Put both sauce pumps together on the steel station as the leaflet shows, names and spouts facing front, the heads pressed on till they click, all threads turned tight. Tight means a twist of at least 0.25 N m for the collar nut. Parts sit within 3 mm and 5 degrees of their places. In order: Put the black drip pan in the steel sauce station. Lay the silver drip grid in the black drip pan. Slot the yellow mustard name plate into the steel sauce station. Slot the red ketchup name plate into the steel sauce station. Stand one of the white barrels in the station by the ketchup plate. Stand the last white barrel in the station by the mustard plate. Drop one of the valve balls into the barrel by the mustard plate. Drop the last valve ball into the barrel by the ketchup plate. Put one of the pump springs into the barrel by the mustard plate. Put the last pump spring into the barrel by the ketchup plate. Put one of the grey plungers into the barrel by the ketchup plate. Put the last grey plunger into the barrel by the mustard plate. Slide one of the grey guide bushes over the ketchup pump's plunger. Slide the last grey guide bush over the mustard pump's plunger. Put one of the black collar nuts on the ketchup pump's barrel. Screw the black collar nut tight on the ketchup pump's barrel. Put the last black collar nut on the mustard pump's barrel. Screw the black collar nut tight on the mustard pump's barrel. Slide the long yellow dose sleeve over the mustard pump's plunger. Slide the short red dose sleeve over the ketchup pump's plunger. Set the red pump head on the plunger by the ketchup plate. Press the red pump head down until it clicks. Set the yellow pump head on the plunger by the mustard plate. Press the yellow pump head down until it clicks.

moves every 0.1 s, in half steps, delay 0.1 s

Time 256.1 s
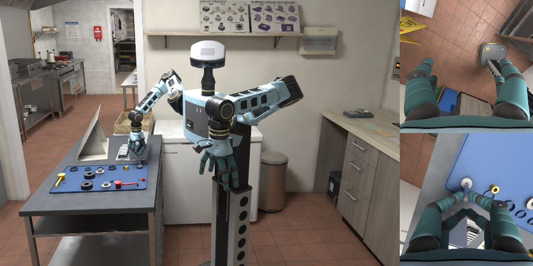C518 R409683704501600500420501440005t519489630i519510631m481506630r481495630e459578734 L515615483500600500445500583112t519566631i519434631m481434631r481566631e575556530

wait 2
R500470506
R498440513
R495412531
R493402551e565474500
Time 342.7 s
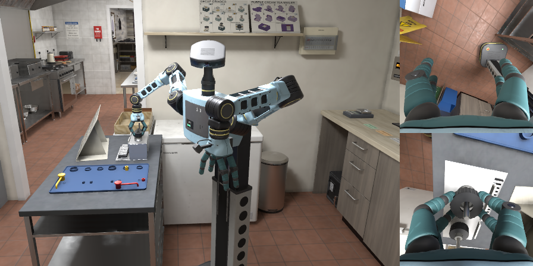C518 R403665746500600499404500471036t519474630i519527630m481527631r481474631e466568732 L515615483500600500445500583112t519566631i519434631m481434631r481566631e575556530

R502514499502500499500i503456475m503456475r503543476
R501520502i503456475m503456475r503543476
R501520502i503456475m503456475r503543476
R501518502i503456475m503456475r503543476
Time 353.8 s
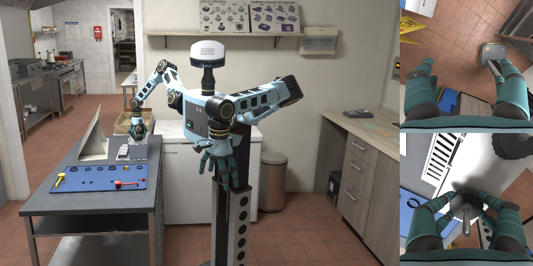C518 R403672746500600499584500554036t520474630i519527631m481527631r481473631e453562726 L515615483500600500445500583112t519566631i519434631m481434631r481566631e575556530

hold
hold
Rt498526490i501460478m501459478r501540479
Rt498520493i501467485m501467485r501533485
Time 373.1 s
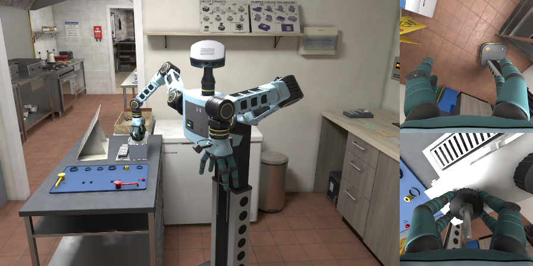C518 R403673746500600500545500589037t519474630i519527631m481527631r481473631e457566729 L515615483500600500445500583112t519566631i519434631m481434631r481566631e575556530

R502500499498632501500
R502500499500610500500
R502500499500582500500
R502500499500550500500t499526490i501460480m501460480r501539480
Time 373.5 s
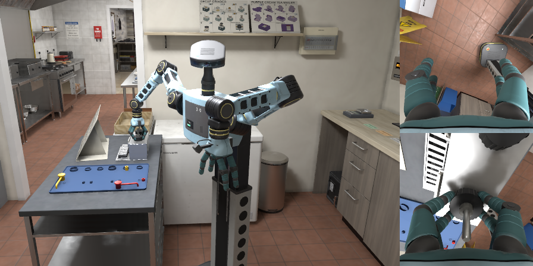C518 R403673746500600499592500539037t519473630i519527631m481527631r481473631e453563727 L515615483500600500445500583112t519566631i519434631m481434631r481566631e575556530

Rt499529488i501457476m501456476r501543477
Rm501456476r501543477
Ri501457477m501456476r501543477
Ri501457477m501456476r501543477
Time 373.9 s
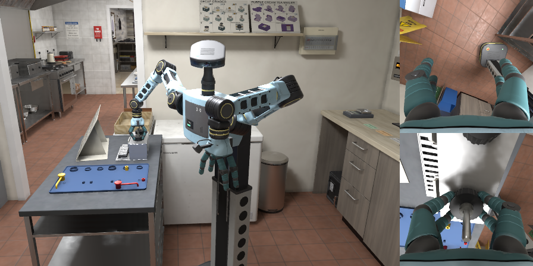C518 R403673746500600499597500525037t519473630i519527631m481527631r481473631e452563726 L515615483500600500445500583112t519566631i519434631m481434631r481566631e575556530

hold
hold
Rt500516496i501476492m501475492r501524492
Rt500499500i500500499m500501500r500501500
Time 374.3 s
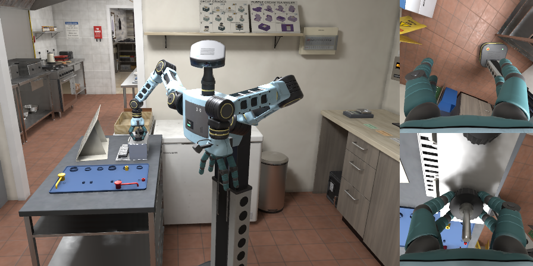C518 R403673746500600499597500526037t519473630i519527631m481527631r481473631e452563726 L515615483500600500445500583112t519566631i519434631m481434631r481566631e575556530

Rt500498500i500502500m500502500r500498500
Rt500496500i500504500m500504500r500496500
Rt500494500i500506500m500506500r500493500
Rt500493500i500506500m500507500r500492500
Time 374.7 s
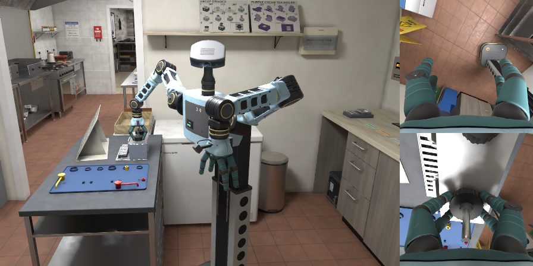C518 R403673745500600499597500525045t519469630i519531631m481530631r481470631e452563726 L515615483500600500445500583112t519566631i519434631m481434631r481566631e575556530

Rt499495501m500504500r500494500
Rt499498501r500498500
Ri500501500
Rt500501500
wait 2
R503466501t500512500i500488500m500488500r500512500
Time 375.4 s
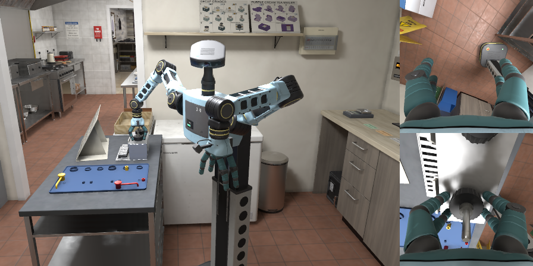C518 R403673745500600499597500524055t518464631i519536631m481535631r481464631e452563726 L515615483500600500445500583112t519566631i519434631m481434631r481566631e575556530

R503432501
R502394499t500511500i500488500m500489500r500512500
R500380494498494501500t500506498i500489498m500489497r500511497
R494392475497474499500t500509497i500486496m500485496r500515496
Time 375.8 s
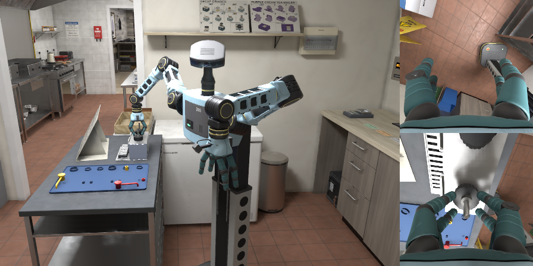C518 R403662746500600500597500524032t518476631i519525631m481525631r481475631e456558724 L515615483500600500445500583112t519566631i519434631m481434631r481566631e575556530

R487418454495448497500t500501500i500499500m500499500r500501500
R479454435492426496500t500509498i500488497m500488497r500512497
R474482426492414496500t500497501i500506502m500506502r500494502
R473502423492410494500t500497501i500505502
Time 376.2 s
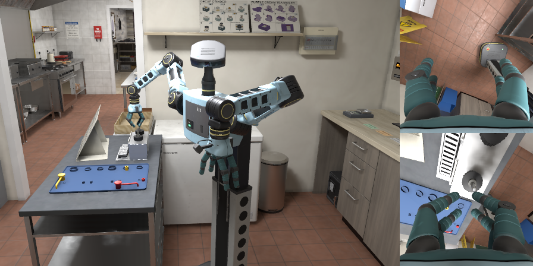C518 R401649738501600498586500550016t518483629i519515629m481515629r481485629e462553721 L515615483500600500445500583112t519566631i519434631m481434631r481566631e575556530

R473510423494410494500t500494502
R474512420494410494500e469522508
R474512420496408493500
R476512419496408493500
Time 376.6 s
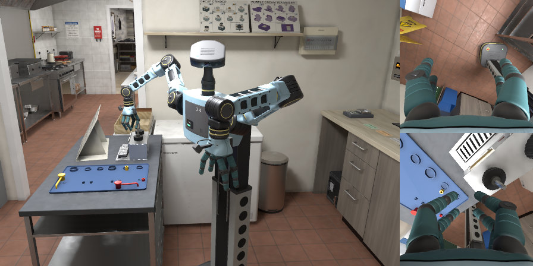C518 R396651725507600496551500586028t518478631i519522631m481522631r481478631e459556723 L515615483500600500445500583112t519566631i519434631m481434631r481566631e575556530

R474512418496408493500
R474512418498410492500
R474512420499410492500
R476512419500410494500
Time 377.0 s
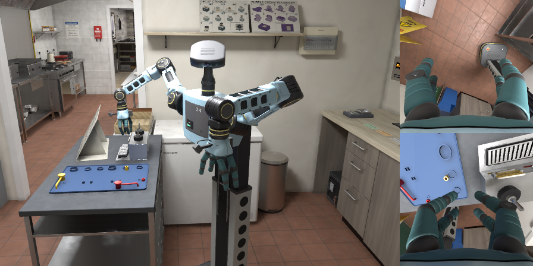C518 R392653712513599500501500600028t518477631i519522631m481522631r481478631e452560724 L515615483500600500445500583112t519566631i519434631m481434631r481566631e575556530

R476512419500410494500
R477512421502414493500
R479510429503422495500
R487508452501446497500
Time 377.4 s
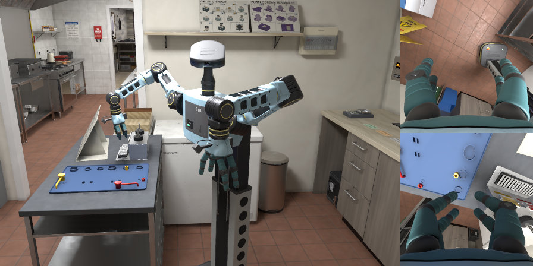C518 R388655699515598508452500588028t518477631i519522631m481522631r481478631e444567724 L515615483500600500445500583112t519566631i519434631m481434631r481566631e575556530

hold
R500500494500490500500
hold
hold
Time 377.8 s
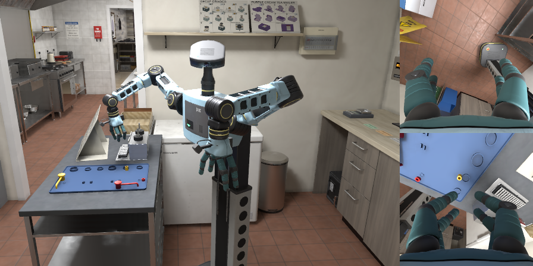C518 R386656695514598512437500578028t518477631i519522631m481522631r481478631e439571724 L515615483500600500445500583112t519566631i519434631m481434631r481566631e575556530

hold
B496499495
B485495481
B471490463
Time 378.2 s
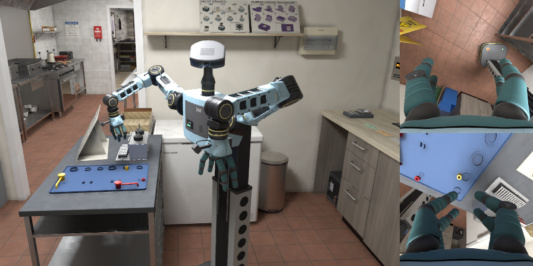C518 R387656696515598512438500579028t518477631i519522631m481522631r481478631e440571725 L514615483500600500445500584112t519566631i519434631m481434631r481566631e575556530

B463488452
R509500516 B463489454
B472491466
B487495484
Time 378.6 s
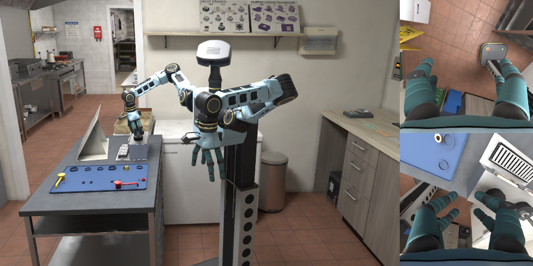C518 R408656726515598509449500586028t518477631i519522631m481522631r481478631e461570744 L507614499500600499456500590112t519566631i519434631m481434631r481566631e573556535

hold
hold
hold
hold
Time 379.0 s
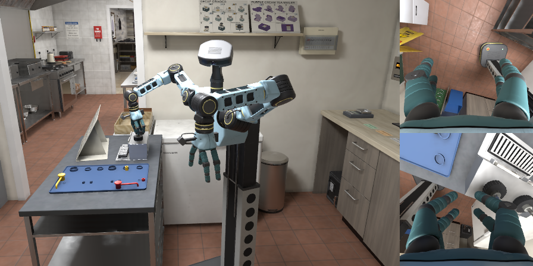C518 R408656726516598510450500587028t518477631i519522631m481522631r481478631e466572749 L504616498501600501458500591112t519566631i519434631m481434631r481566631e571556536

hold
hold
hold
hold
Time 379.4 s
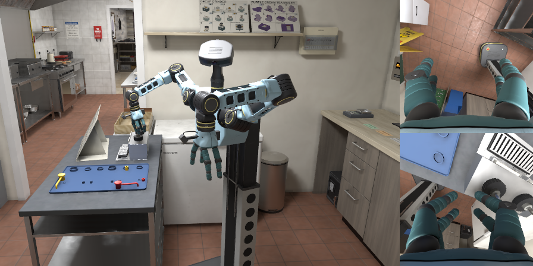C518 R410655728516598509450500587028t518477631i519522631m481522631r481478631e466571749 L505615500500600500458500591112t519566631i519434631m481434631r481566631e572556536

hold
hold
hold
hold
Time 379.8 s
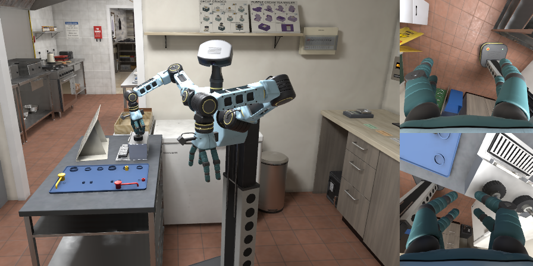C518 R409656727516598509450500587028t518477631i519522631m481522631r481478631e466571749 L504615499500600500458500591112t519566631i519434631m481434631r481566631e571556536

R495516485502480499500
R482534464501458497500
R472552444503434495500
R466562433504422494500
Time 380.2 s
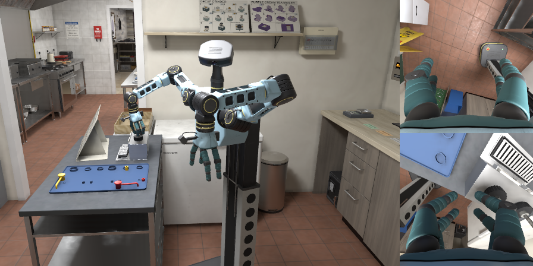C518 R408659725516598512439500579028t518477631i519522631m481522631r481478631e464574749 L505615499500600500458500591112t519566631i519434631m481434631r481566631e571556536

R467568429505414496500
R467570429506414498500e467706483
R467570429506414500500e476696464
R465568425506412500500e473656448
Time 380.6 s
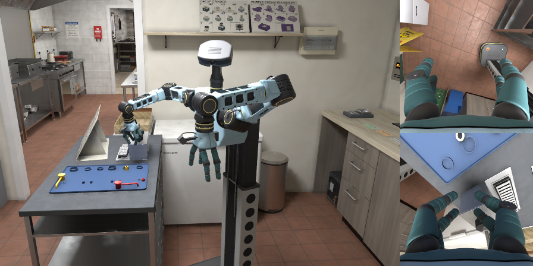C518 R402670714511597521410501543028t518477631i519522631m481522631r481478631e456599749 L504615499500600500458500591112t519566631i519434631m481434631r481566631e571556536

R464568421509410501500
R465566423509412501500
R469560430508420504500
R476548445505434503500
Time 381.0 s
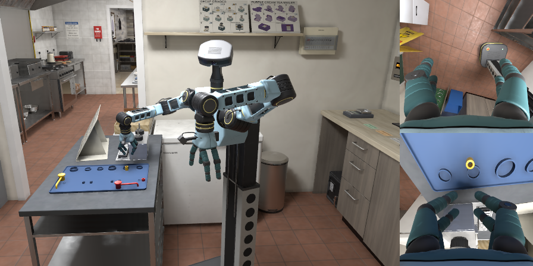C518 R396681702500596527400501496028t518477631i519522631m481522631r481478631e452621740 L504615499500600500458500591112t519566631i519434631m481434631r481566631e571556536

R485532465503456503500
hold
hold
hold
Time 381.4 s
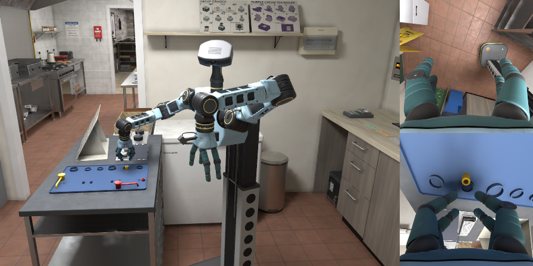C518 R393686696492596528404501472028t518477631i519522631m481522631r481478631e450627736 L505615499500600500458500591112t519566631i519434631m481434631r481566631e571556536

hold
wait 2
R504520501
R506542500
R506558500
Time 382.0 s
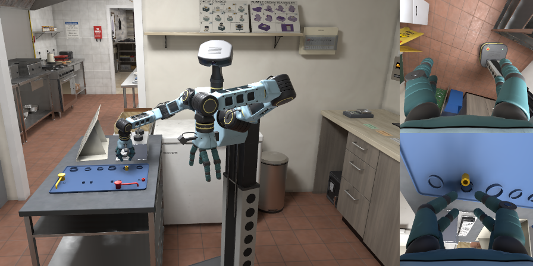C518 R393687696492596528404500471028t518477631i519522631m481522631r481478631e450627736 L505615499500600500458500591112t519566631i519434631m481434631r481566631e571556536

R504558501
R503548501
R503536501
hold
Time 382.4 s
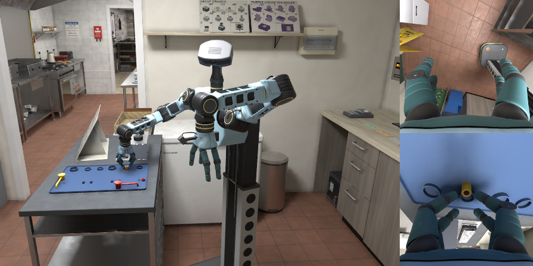C518 R393696696492596528404500472028t518477631i519522631m481522631r481478631e451630734 L505615499500600500458500591112t519566631i519434631m481434631r481566631e571556536

R503510501
hold
hold
hold
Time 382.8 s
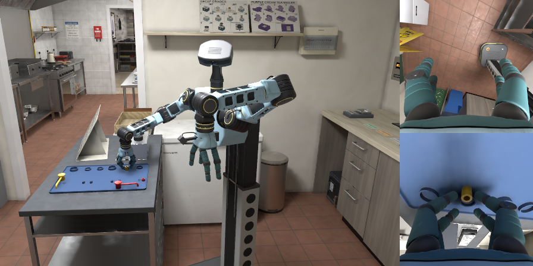C518 R393699696492596528404500471028t518477631i519522631m481522631r481478631e451631733 L505615499500600500458500591112t519566631i519434631m481434631r481566631e571556536

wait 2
Rt500511500i500490500m500490500r500510500
Rt500503499i500495499m500496499r500504499
Rt500504500i500496500m500497500r500503500
Rt500502500i500495500m500496500r500504500
Rt500499501m500497501r500503501
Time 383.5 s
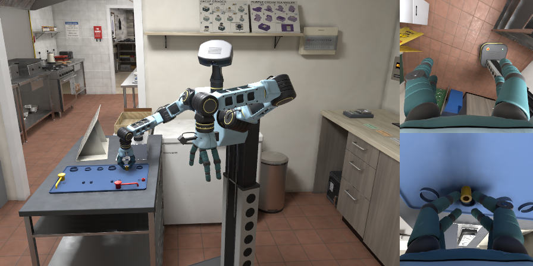C518 R393699696492596528404500471018t518482631i519517631m481517630r481483630e451631733 L505615499500600500458500591112t519566631i519434631m481434631r481566631e571556536

Rt500499500i500498500m500496500r500504500
Rt500503499i500497499m500499500r500501500
Rt500509497i500492497m500493497r500507497
Rt500512496i500486494m500488495r500512495
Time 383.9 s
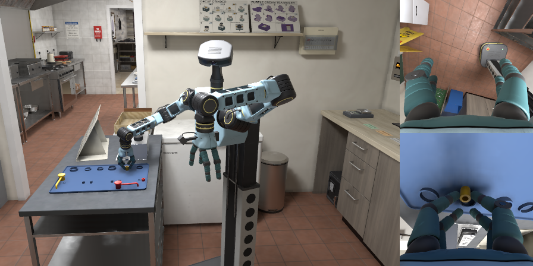C518 R393699696492596528404500471017t518482631i519515631m481514631r481486631e451631733 L505615499500600500458500591112t519566631i519434631m481434631r481566631e571556536

Rt500512496i500483493m500486494r500513494
Ri500482492r500510495
Rr500507497
hold
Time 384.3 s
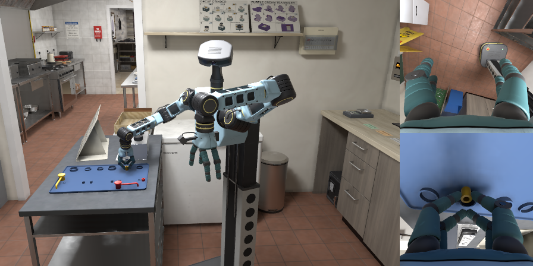C518 R393699696492596528404500471013t518485631i519514631m481506628r481494628e451631733 L505615499500600500458500591112t519566631i519434631m481434631r481566631e571556536

hold
R502468508
R505436515
R508408537
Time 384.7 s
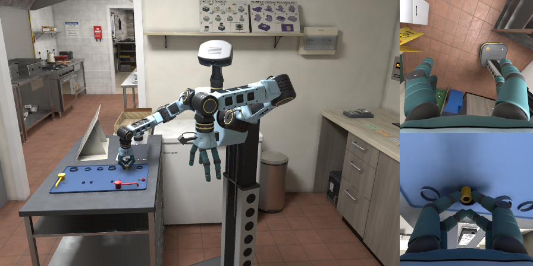C518 R393697696492596528404500471013t518485631i519514631m481506628r481494628e451631734 L505615499500600500458500591112t519566631i519434631m481434631r481566631e571556536

R509398560
R512400584
R514402596500500500500
R514404603
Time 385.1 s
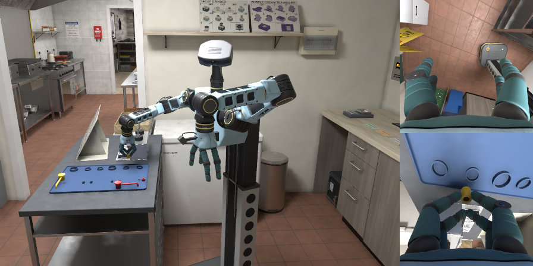C518 R395681706491596528404499471013t518485631i519514631m481506628r481494628e453619742 L505615499500600500458500591112t519566631i519434631m481434631r481566631e571556536

R514404603498500501500e532298536
R515404600e540296512
R516404602498502501500
R516404604
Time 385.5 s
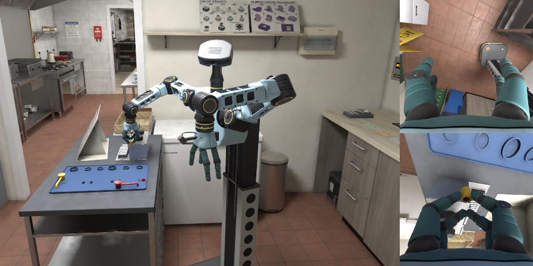C518 R397666722490596527404499471013t518485631i519514631m481506628r481494628e458589750 L505615499500600500458500591112t519566631i519434631m481434631r481566631e571556536

R515404606
R516408608
R516416608
R515446594
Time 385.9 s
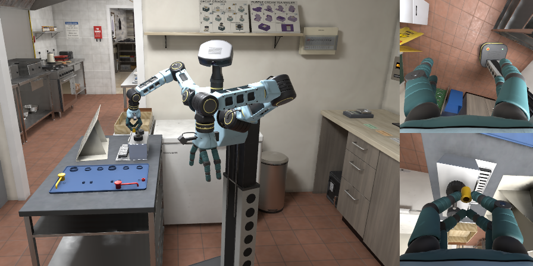C518 R399651739490596527404498471013t518485631i519514631m481506628r481494628e469569748 L505615499500600500458500591112t519566631i519434631m481434631r481566631e571556536

R512478576
R509498548500500500500
hold
R502502508
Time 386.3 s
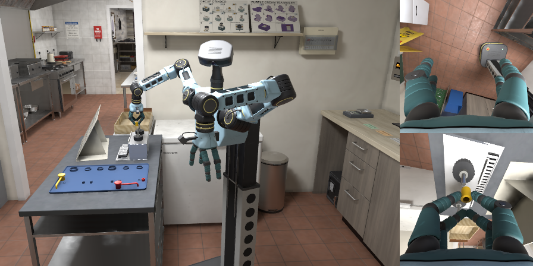C518 R401647750490596526404498471013t518485631i519514631m481506628r481494628e475564748 L505615499500600500458500591112t519566631i519434631m481434631r481566631e571556536

hold
hold
hold
hold
R507506496
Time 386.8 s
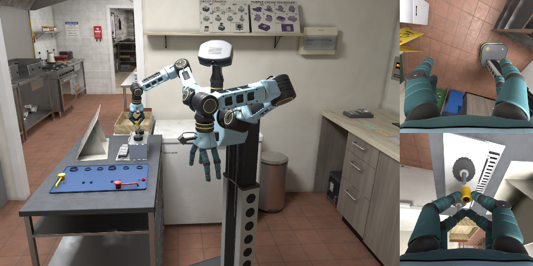C518 R401647751490596527404498471013t518485631i519514631m481506628r481494628e475564748 L505615499500600500458500591112t519566631i519434631m481434631r481566631e571556536

R510512491501500502500
R512516490
R510518491
R507518496
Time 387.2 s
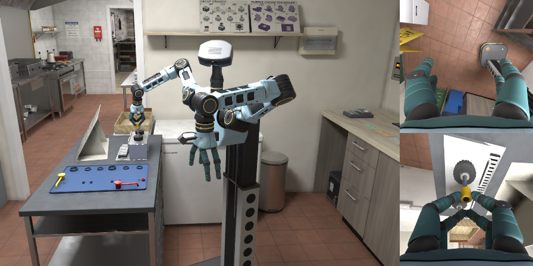C518 R402649749490596527404498471013t518485631i519514631m481506628r481494628e475564748 L505615499500600500458500591112t519566631i519434631m481434631r481566631e571556536

R504524499
R503538501
R503552501
R503552501
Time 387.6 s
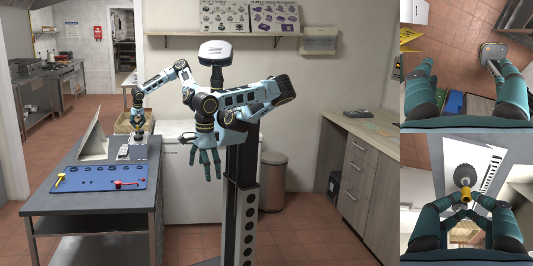C518 R402654749490596527404498471013t518485631i519514631m481506628r481494628e474565749 L505615499500600500458500591112t519566631i519434631m481434631r481566631e571556536

R502544499
R502526499
hold
hold
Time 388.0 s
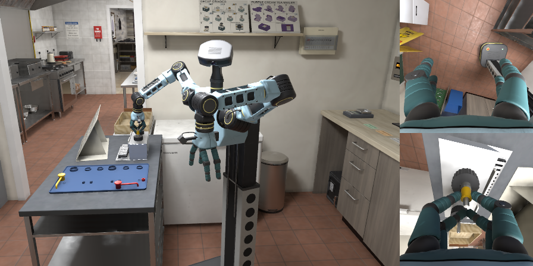C518 R402661749490596527404498471013t518485631i519514631m481506628r481494628e471568749 L504615499500600500458500591112t519566631i519434631m481434631r481566631e571556536

hold
Rt500508498i500486495m500495498r500505498
Rt500503499i500495498m500498499r500502499
Rt500499500i500501500m500501500r500499500
Rt500497500i500503500m500503500r500497500
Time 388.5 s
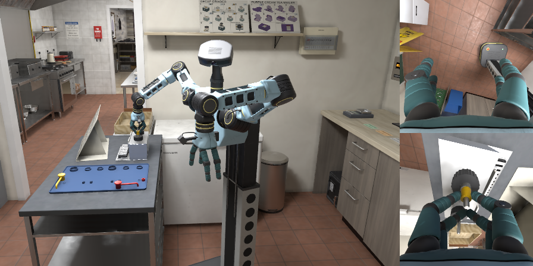C518 R402661749490596527404498471013t518485631i519514631m481506628r481494628e471568749 L505615499500600500458500591112t519566631i519434631m481434631r481566631e571556536

Rt500495500i500505500m500505500r500495500
Rt500493500i500507500m500511502r500490502
Rt500496500i500505500m500511503r500489503
Rm500510502r500491502
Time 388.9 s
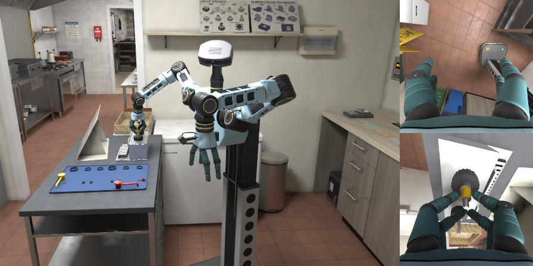C518 R402661749490596527404498471023t518480631i519519631m481511628r481489628e471568749 L505615499500600500458500591112t519566631i519434631m481434631r481566631e571556536

Rr500494502
Rm500504501r500496501
hold
hold
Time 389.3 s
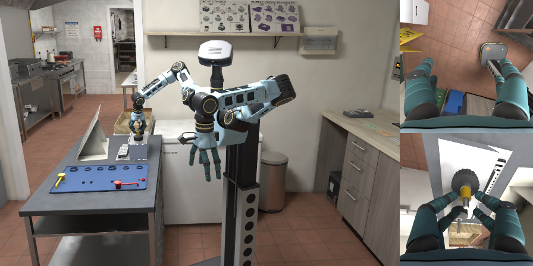C518 R402661749490596527404498471028t518478631i519522631m481521631r481479631e471568749 L505615499500600500458500591112t519566631i519434631m481434631r481566631e571556536

R503464501m500501500
R504432494500498500500r500499500
R509428463497484499500
R519450427494468496500
R525492395492454494500
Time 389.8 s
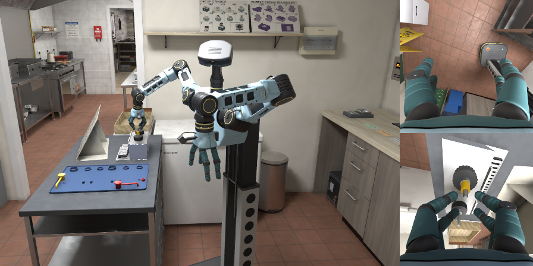C518 R402654747489596527405497469028t518478631i519522631m481522631r481478631e474565749 L504615499500600500458500591112t519566631i519434631m481434631r481566631e571556536

R526526378491446492500
R528550371489442493500
R527560369489442491500
R527564369489442491500
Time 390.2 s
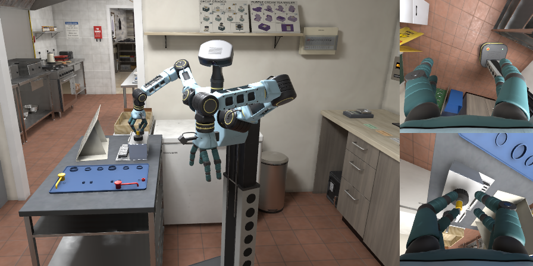C518 R406655729486597519417499445028t518478631i519522631m481522631r481478631e474566749 L505615499500600500458500591112t519566631i519434631m481434631r481566631e571556536

R527564369491442490500
R529562369491442490500
R529562369493442490500
R527562369493442490500
